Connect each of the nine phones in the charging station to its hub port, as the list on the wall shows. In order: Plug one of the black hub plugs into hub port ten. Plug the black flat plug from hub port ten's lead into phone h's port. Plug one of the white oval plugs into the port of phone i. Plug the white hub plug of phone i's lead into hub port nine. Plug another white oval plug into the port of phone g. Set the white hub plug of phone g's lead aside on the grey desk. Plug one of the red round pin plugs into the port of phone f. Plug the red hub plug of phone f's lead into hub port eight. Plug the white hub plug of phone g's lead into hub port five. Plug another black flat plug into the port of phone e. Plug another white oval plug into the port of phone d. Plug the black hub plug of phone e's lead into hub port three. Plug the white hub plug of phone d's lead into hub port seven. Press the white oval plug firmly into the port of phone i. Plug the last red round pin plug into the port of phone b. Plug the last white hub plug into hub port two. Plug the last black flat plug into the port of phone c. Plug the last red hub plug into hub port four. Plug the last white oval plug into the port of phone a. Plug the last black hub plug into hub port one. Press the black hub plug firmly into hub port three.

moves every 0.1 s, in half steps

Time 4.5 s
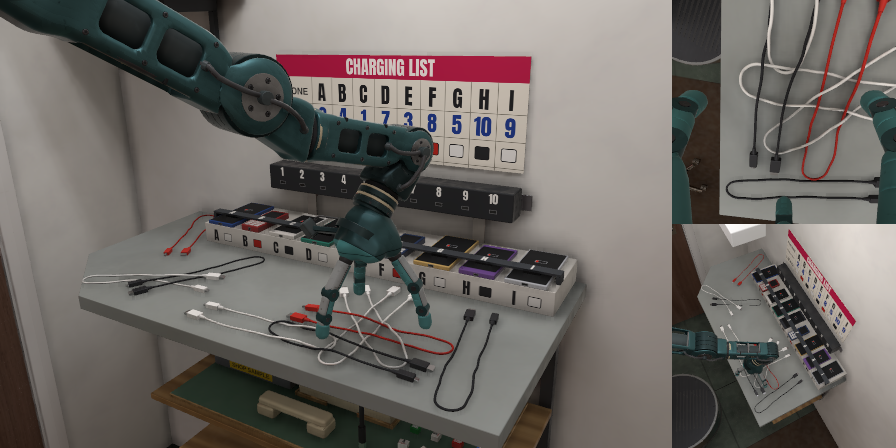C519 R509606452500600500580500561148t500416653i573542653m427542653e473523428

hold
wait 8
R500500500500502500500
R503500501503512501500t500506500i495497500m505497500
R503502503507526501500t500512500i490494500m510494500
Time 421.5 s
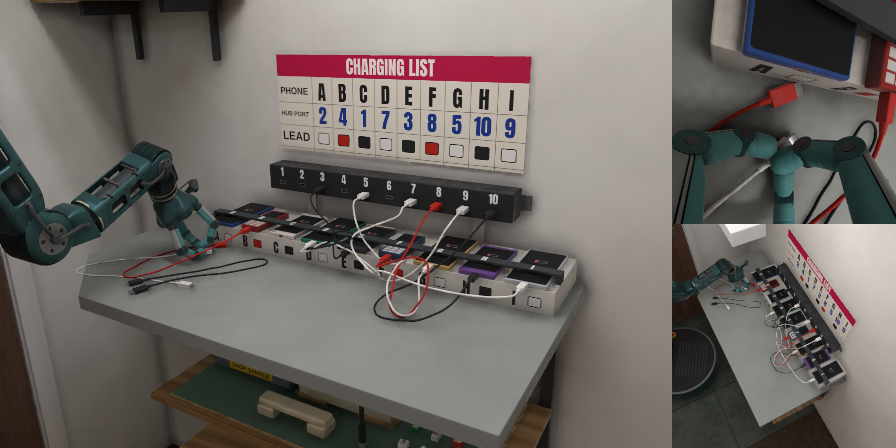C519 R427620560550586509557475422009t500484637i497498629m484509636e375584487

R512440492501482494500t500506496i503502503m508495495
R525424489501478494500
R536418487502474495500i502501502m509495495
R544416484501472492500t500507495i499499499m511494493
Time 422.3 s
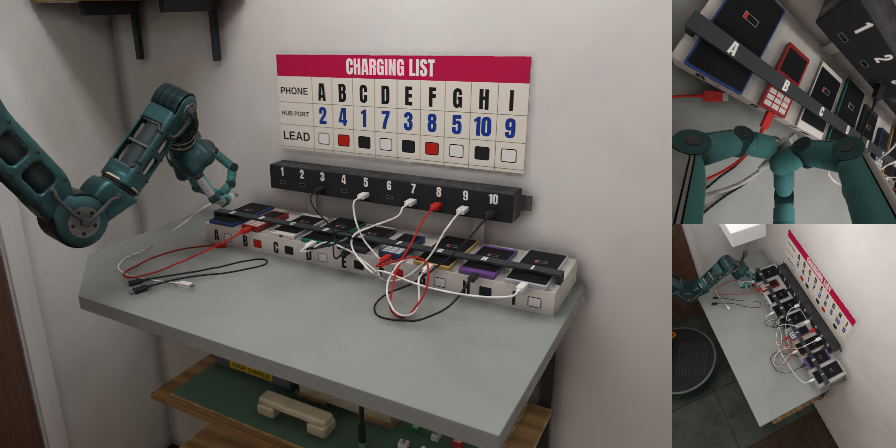C519 R445589557552579533580469448009t500484637i496498628m484509637e391577492

R587466521506466492500
R587480530505462493500
R585492535505464493500t500506496i501500501m509495494
R580502537507466494500t500508495i498499499m511494493
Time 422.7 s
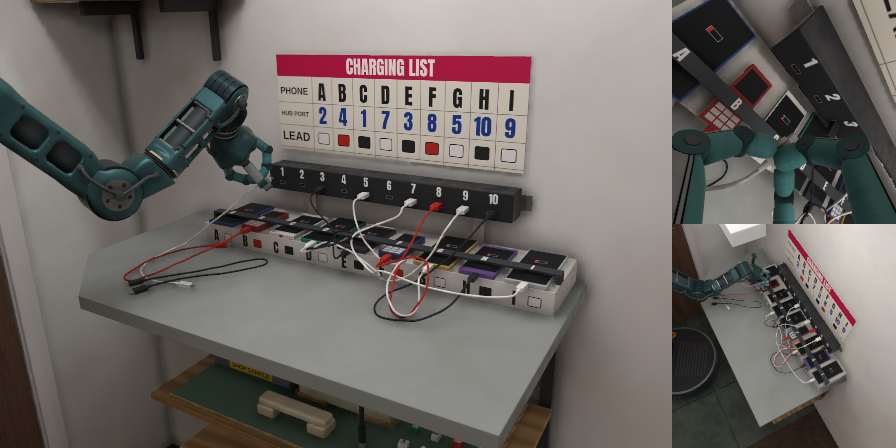C519 R463584563545575549589466469006t500484636i500500631m484509637e406567496

R565510537506472496500t500509494i497498497m512493491
R546512535504480495500t500510493i496497496m514493490
R531512529504488495500t500511493i495497496m516492489
R519510521503492497500t500512491i496497496m517491487
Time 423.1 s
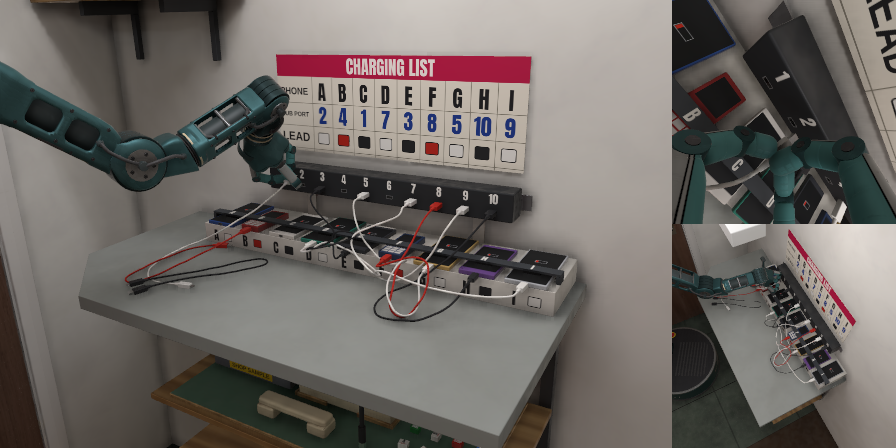C519 R474586570538571559592465483009t500484636i496498628m484509637e415556499

R509514515i497498498m517491487
R503520508501498498500t500509494i502501503m513493491
R499524502t500505497i507504507m509496495
R499522497i507504506m509496494
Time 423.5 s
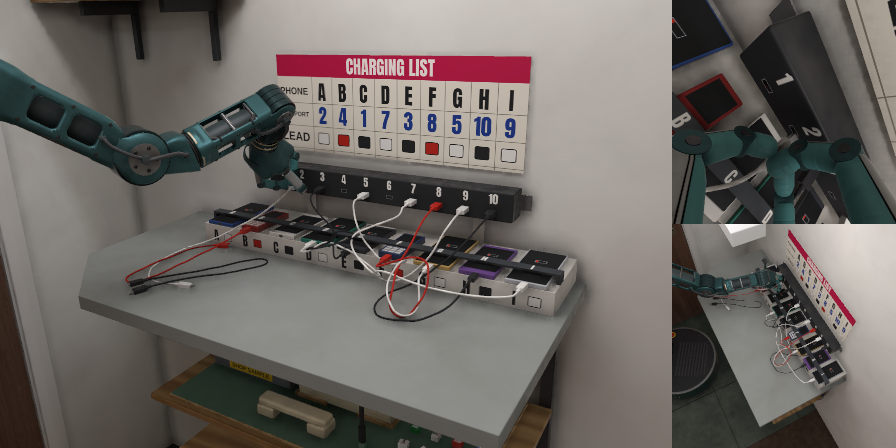C519 R476589573537570560592464485011t500484637i494497627m484509637e416555499

R499514497m509496494
Ri502501501m509496494
hold
hold
R502502505
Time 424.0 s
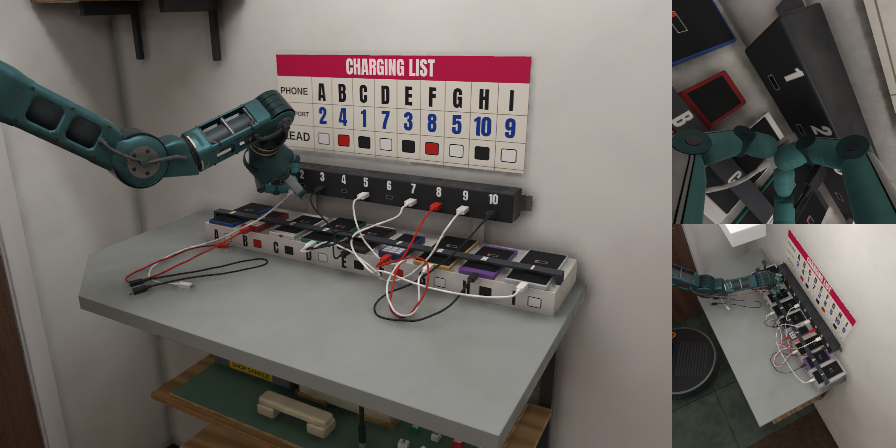C519 R475592572538570560592464485006t500484637i500500632m484509637e416556499

R505504509497498501500t500506496i499500499m509496494
R505502509m510496494
R505500509m510496494
R502498505m510496494
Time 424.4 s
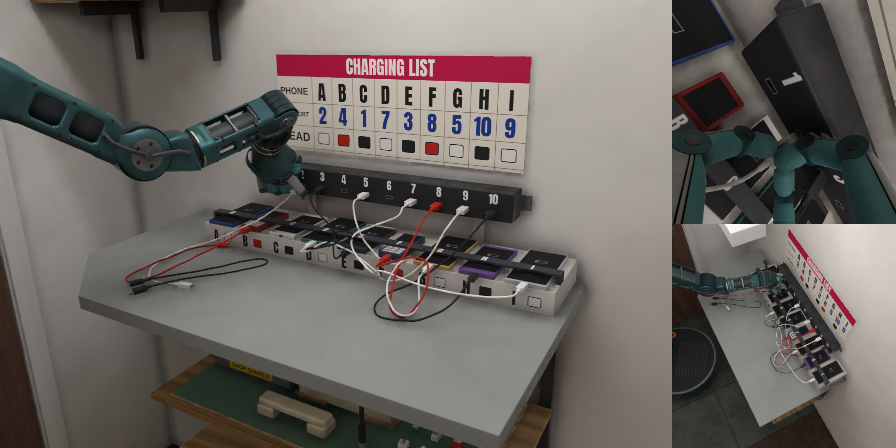C519 R476592574537571560592464486007t500484637i500500631m484509637e417553501

Rm510496494
R500500500
R502502501
hold
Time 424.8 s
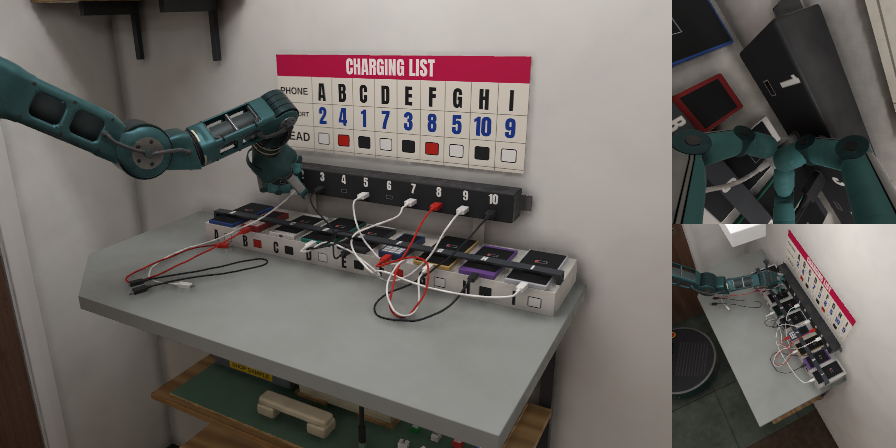C519 R477592574537571560592464486007t500484637i500500631m484509637e417552501

R503498503
R502498505
R504498506503500499500
R503496503509500495500t500508495i498499499m511495493
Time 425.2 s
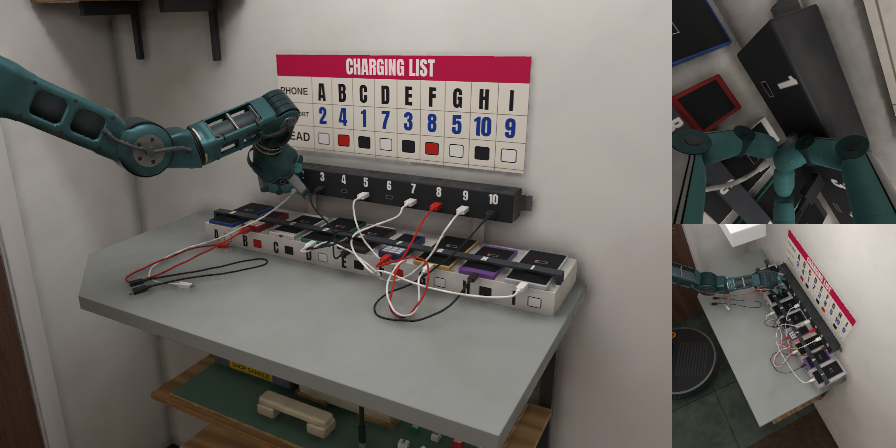C519 R477592575537571560592464486007t500484637i500500631m484509637e418552501

R503492503516500489500t500509494i497498497m513494491
R503492503518500488500t500510493i495497496m515493490
R503490503518500488500t500512492i495497495m516492488
R503492503512500492500t500513491i495497496m518491487
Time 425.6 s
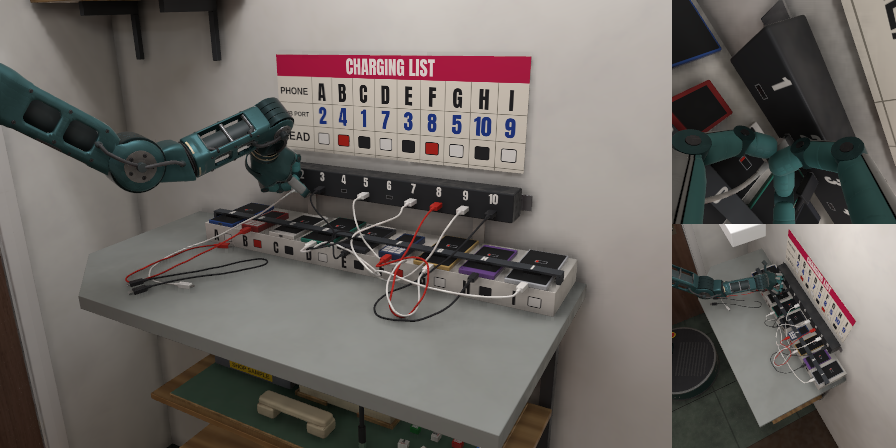C519 R477591575541561568590460482010t500484637i496497628m484509636e414558498

Rt500514490m519491486
Rm519490486
Rt500513490m519491486
hold
hold
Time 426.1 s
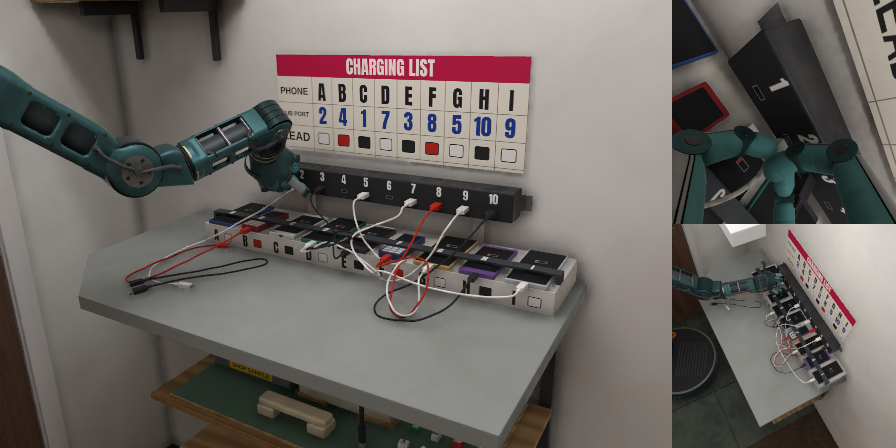C519 R477590575542559569589459481012t500484637i492495625m484509636e414559497

R504498506t500514489m520490484
R507498510t500515489i499499499m521490484
R508498512m521489484
R510496513m521489484
